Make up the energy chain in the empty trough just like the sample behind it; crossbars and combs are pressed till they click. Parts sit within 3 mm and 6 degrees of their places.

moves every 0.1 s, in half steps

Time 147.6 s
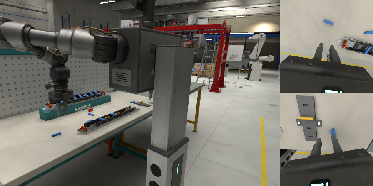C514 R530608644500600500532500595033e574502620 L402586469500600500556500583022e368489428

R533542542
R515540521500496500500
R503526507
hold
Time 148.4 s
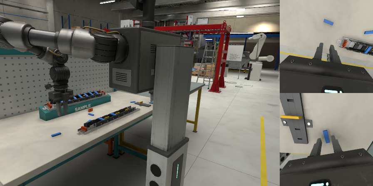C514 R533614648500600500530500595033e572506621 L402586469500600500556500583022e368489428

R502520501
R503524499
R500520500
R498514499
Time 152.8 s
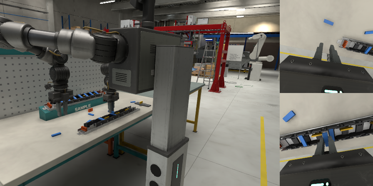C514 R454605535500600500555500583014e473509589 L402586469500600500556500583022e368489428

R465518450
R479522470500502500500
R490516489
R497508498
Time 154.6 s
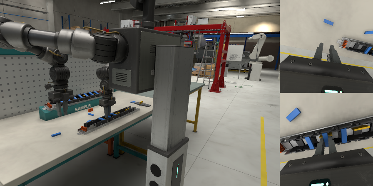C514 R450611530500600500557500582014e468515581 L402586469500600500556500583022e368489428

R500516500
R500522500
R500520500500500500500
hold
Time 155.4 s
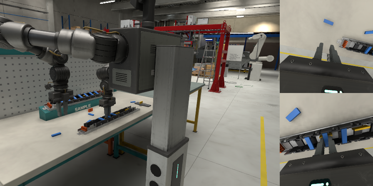C514 R450611530500600500557500582014e468515581 L402586469500600500556500583022e368489428

hold
R500496500
hold
hold
hold
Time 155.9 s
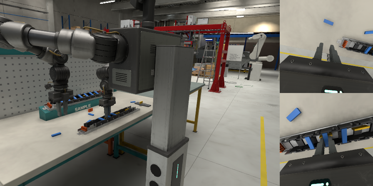C514 R450611530500600500557500582014e468515581 L402586469500600500556500583022e368489427

R502502501
R502506501
hold
R500502500500500500510
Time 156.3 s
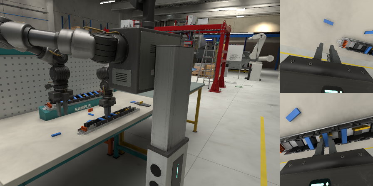C514 R450611530500600500557500582014e468515581 L402586469500600500556500583022e368489428

hold
hold
hold
hold
hold
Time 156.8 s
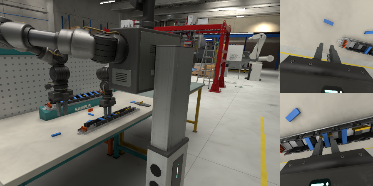C514 R450611530500600500557500582024e468515581 L402586469500600500556500583022e368489428

R503480507500504500500
R507462519500508500509
R518460554500520500500
R531474586500534500500
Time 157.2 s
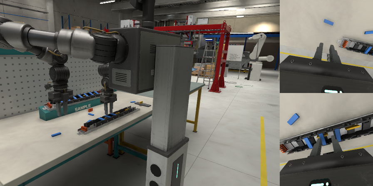C514 R451606534500600500561500579033e471511585 L402586468500600500556500583022e368489428

R538488609500544500500e573480586
R541496618500550500500
R540500620500552500500
R541500618500554500500
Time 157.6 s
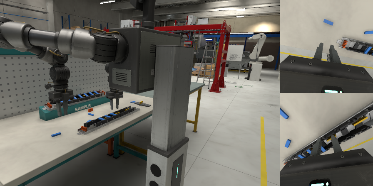C514 R459605558500600500585500553033e486509602 L402586469500600500556500583022e368489428

R540498617500558500500
R541500615501560498500
R540500620501562498500e596490551
R540500617500560500500e591486543
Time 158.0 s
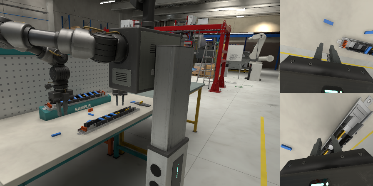C514 R466604581500600500599500516033e505508614 L402586469500600500556500583022e368489427

R540500617502562501500
R541500615500562500500
R540498617500562500500
R540500620500562500500
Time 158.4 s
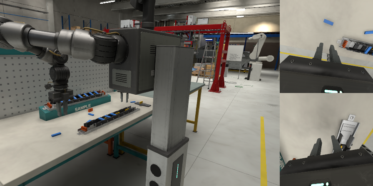C514 R473604603500600499597500475033e522506621 L402586469500600500556500583022e368489427

R541500618501562498500
R540500617503560499500
R540498617502558501500e542494508
R540500617502556501500
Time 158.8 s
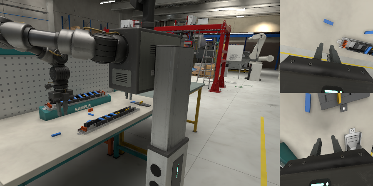C514 R481604626500600500580500439033e533506623 L402586469500600500556500583022e368489427

R540502620500554500500
R538512612500548500500
R533526598502542501500
R526538575503534499500
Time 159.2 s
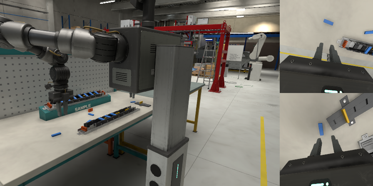C514 R487608646500600499557500418033e536508623 L402586469500600500556500583022e368489428

R515544547503526499500
R507542523501518498500
R501528506
hold
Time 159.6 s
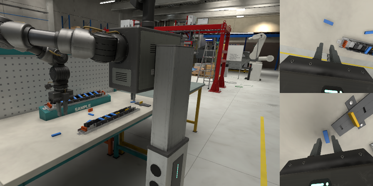C514 R489614651501600500548499412033e532513622 L402586469500600500556500583022e368489428

hold
hold
R500508500
R500518500
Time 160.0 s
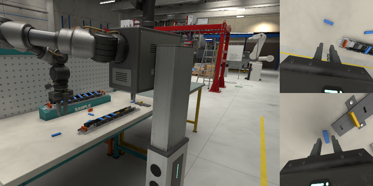C514 R489615651501600500548500412033e532514622 L402586469500600500556500583022e368489428

R500524500
R500522500
R500516500
R501510498
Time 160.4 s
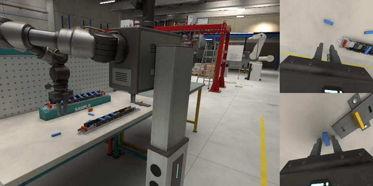C514 R489619651501600500548500412033e531516621 L402586469500600500556500583022e368489428

hold
hold
hold
R500500500500502500467
hold
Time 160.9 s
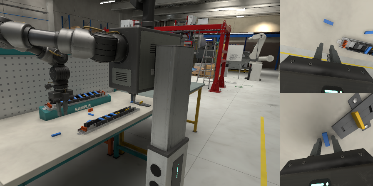C514 R489619651501600500547500412033e531517621 L402586469500600500556500583022e368489428

R500500500
hold
hold
hold
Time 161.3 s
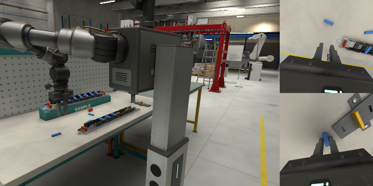C514 R489619651501600500547500412020e531517621 L402586469500600500556500583022e368489428

hold
hold
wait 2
R500476500500498500500
R499452494500492500500
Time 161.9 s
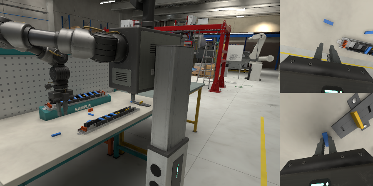C514 R488617651501600500548500412014e531516621 L402586469500600500556500583022e368489428

R491428473500476500500
R487428442500460500500e531444510
R477444410499446502500e522454509
R475470390498438499500e508468503
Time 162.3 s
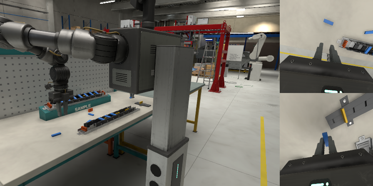C514 R486606642500600501566501425014e536507624 L402586469500600500556500583022e368489428

R471488380498432499500
R469498381498428499500
R470502379498426499500
R470500379498424499500
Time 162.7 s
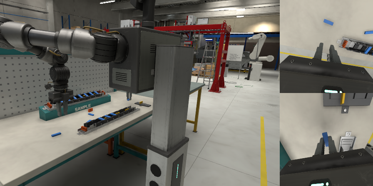C514 R480605616501600501595500469014e533505623 L402586469500600500556500583022e368489428

R470500382500424500500
R470500382499424502500e435496487
R470500382497424501500e430498484
R470498379498424499500e415498477
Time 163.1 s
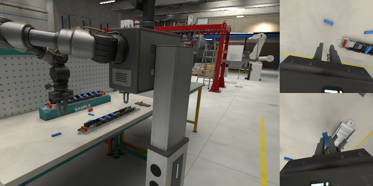C514 R475604594500600500598500519014e522504621 L402586469500600500556500583022e368489428

R470500379498426499500
R470502379500426500500
R470500379500430500500
R470502382500436500500
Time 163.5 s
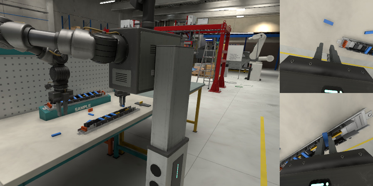C514 R470605571500600501579499562014e504506614 L402586469500600500556500583022e368489428

R473504393498446499500
R478510411498456499500
R484516435498468499500
R491520459499478502500
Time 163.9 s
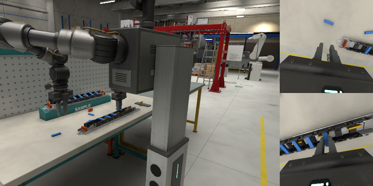C514 R466606556501600500560499580014e489510604 L402586468500600500556500583022e368489428

R496514481
hold
R500502500500500500500
hold
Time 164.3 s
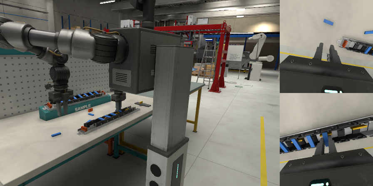C514 R466608553500600500556500583014e487512603 L402586469500600500556500583022e368489428

hold
R500502500
R500504500
R502506501
